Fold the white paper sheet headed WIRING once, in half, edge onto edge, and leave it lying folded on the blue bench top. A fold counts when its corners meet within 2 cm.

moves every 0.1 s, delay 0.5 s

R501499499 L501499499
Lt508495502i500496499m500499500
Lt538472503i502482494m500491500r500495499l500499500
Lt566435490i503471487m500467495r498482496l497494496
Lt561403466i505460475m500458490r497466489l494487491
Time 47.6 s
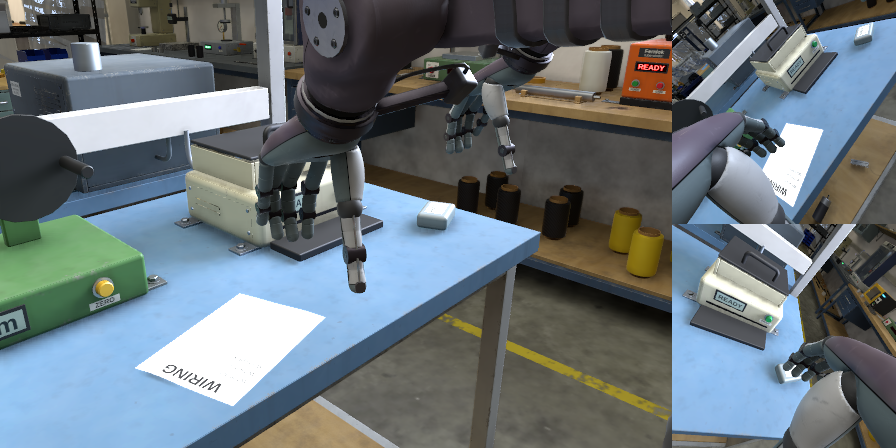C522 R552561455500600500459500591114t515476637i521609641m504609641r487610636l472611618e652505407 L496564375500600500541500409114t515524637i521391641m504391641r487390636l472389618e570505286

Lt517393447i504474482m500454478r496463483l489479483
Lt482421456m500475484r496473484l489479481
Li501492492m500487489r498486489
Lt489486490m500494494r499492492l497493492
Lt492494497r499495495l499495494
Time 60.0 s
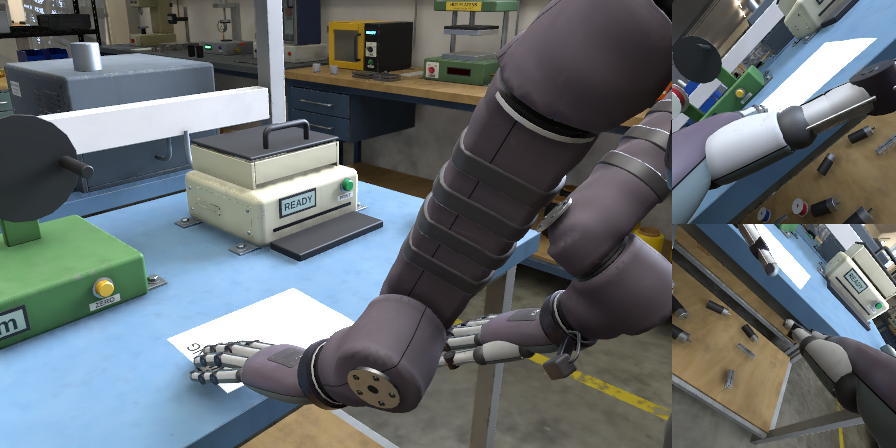C522 R550625394504599510431495572031t561618583i527659610m504671616r482661611l459636596e627508397 L481623379475596513565526428114t638506531i526339608m503327614r482339611l459366599e547499321

L498501503499511499500
L497501505499513499500e489505493
L496501507498516500500e488505498
L496501510498519500500
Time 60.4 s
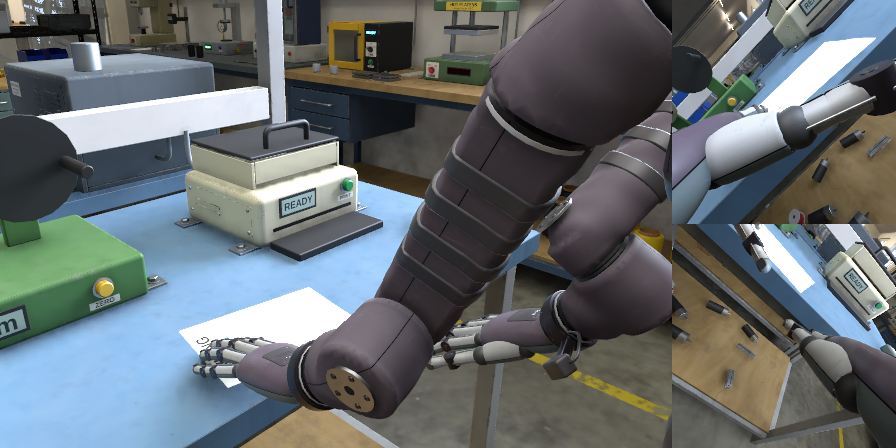C522 R550626394504599510431495572031t561618583i527659610m504671616r482661611l459636596e627508397 L480623380476596515557526422114t638506531i526339608m503327613r482339611l459366599e545500317

L496501512498521500500
L497501513499521499500
L499501514499521499500
L499501515499521499500
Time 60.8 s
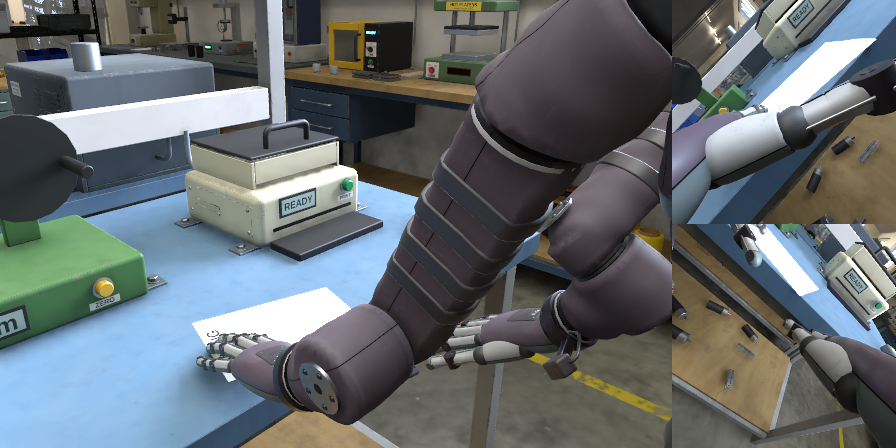C522 R550625394504599510431495572031t561618583i527659610m504671616r482661611l459636596e627508397 L479623381479596518547526416114t638506531i526339608m503327613r482339611l459366599e542501314

L500501517499521499500
L499502518499521499500
L500502519499521500500
L500502520498521500500
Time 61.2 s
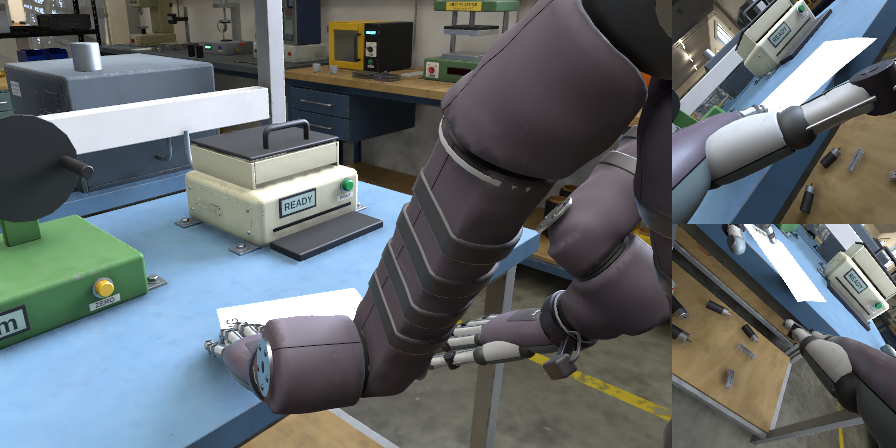C522 R550626394504599510431495572031t561618583i527659610m504671616r482661611l459636596e627508397 L477622385482596522528526407114t638506531i526339608m503327614r482339611l459366599e538503317

L501501522498521500500
L502501523498521500500
L503501524498520500500
L504501525499520500500
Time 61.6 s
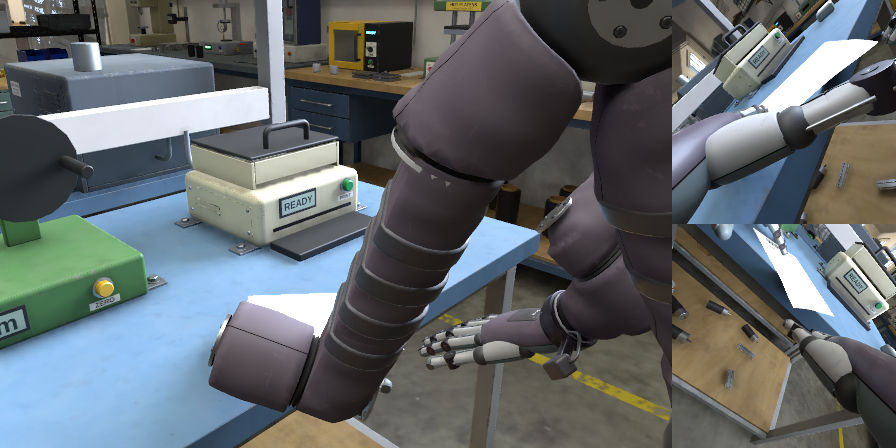C522 R550626394504599510431495572031t561618583i527659610m504671616r482661611l459636596e627508397 L477622391488596525505526404114t638506531i526339608m503327614r482339611l459366599e534504325

L505501526499521500500
L506501527498521500500
L507501527498521500500
L506501521498516501500
